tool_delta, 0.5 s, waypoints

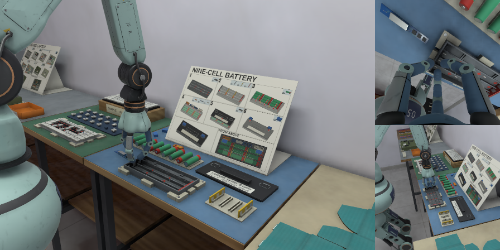R -154 401 815, -5 100 2, 77 5 -64, 15, tips 0 -16 146, 14 8 146, -13 8 146. Base. Camera 442, 1 34 94, 100 -2 0

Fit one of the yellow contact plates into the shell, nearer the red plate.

R518680471497501503504t500498500i502501500m498501500
